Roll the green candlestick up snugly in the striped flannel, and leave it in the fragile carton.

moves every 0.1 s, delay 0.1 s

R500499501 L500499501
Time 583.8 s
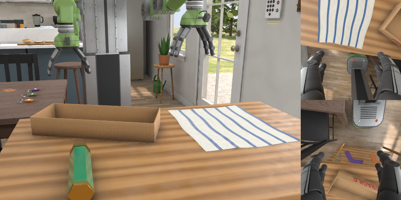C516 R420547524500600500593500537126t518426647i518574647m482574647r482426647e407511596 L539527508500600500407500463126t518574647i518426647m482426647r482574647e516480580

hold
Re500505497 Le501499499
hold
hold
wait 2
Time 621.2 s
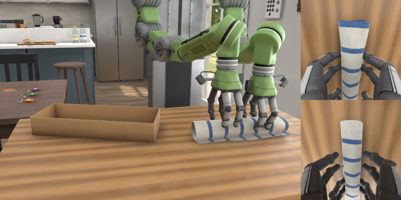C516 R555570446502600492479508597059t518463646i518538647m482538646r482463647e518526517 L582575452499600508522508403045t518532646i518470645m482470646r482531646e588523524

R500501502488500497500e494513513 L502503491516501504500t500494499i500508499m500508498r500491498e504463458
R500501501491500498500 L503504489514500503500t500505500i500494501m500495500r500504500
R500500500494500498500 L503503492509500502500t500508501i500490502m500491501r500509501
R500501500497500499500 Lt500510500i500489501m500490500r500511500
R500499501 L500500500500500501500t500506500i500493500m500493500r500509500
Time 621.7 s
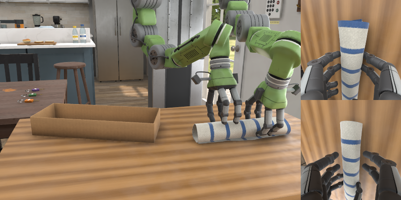C516 R555570446507595471480530593059t518463646i518538647m482538646r482463647e513534528 L583575448493593535520536409053t518535646i518466646m482466646r482534646e590504503

Lt500502500i500498500m500497500r500503500
L500498502t500499500
Lr500498500
Lm500501500
hold
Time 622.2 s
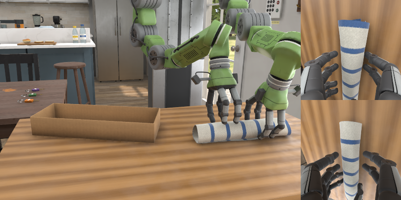C516 R555570446507595470480531593059t518463646i518538647m482538646r482463647e513534528 L583576448492593536520537409065t518540646i518460647m482459647r482541647e590504502

hold
R500500501
hold
R500500500
hold
hold
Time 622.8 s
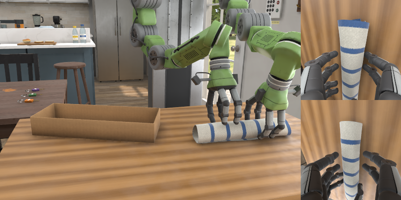C516 R555570446507595470480531593059t518463646i518538647m482538646r482463647e513534528 L583576448492593536520536409064t518540646i518460647m482460647r482540646e590504502

R504500502e503503499 L504482498496500499500
R509500503e505504496 L510468498493500498500
R515500504 L522470508490500498500
R518500505 L532484522490500498500
R522501506 L539492531490500498500
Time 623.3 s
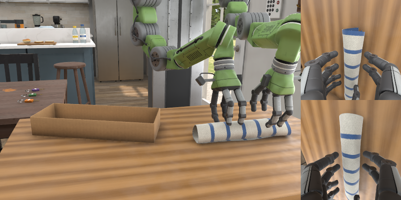C516 R559571446507595470480531593059t518463646i518538647m482538646r482463647e515535527 L589567449494597525521526406064t518540646i518460647m482460647r482540646e592503508

R525503505 L540493533490500497500
R521508502 L538496533490500497500
R513514499t501502500i500498500m500498500r500502500 L536496530490500497500
R506514497i500496500m500497500r500504500 L529497525491500498500
R502511497t500508499i500488498m500489498r500512498 L523497519492500498500
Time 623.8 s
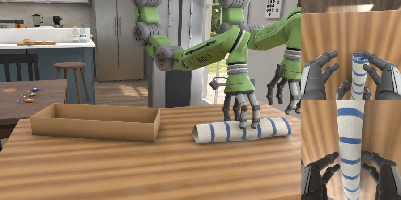C516 R569575447507595470480530593058t518463646i518537647m482537646r482463647e519535525 L609563463498600506522506403064t518540646i518460647m482460647r482540646e598514533

R499506498t500502500i500497500m500497500r500502500 L513499512495500498500
Rt500506500i500493499m500492500r500507499
Rt500506500i500491499m500491500r500510499
Rt500507499m500490498r500511498
R499500501t500513497i500482496m500482496r500519496 L499499501
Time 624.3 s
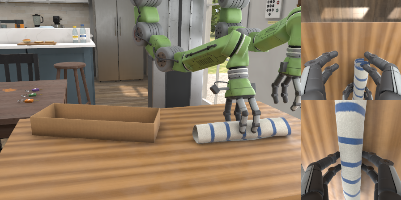C516 R570577446507595470480531593046t518469646i518531646m482531646r482469646e520535525 L614563467500600500522500402064t518540646i518460647m482460647r482540646e599518541

R499499501t500518495i500474492m500475492r500527492
R499490501t500519495m500474492
R499478501i500474492
R500462500r500527491
R498452501
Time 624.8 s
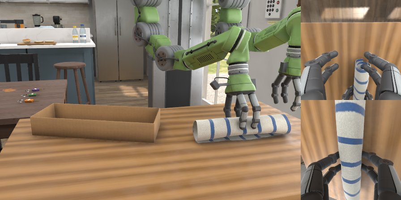C516 R569572446507595470480531593045t518470646i518531646m482530646r482470647e520534525 L614563467500600500522500402064t518540646i518460647m482460647r482540646e599518541

R489449502500501500500
R476453503500503501500
R461468503500504501500
R450484503500504500500
R444496503500505500500
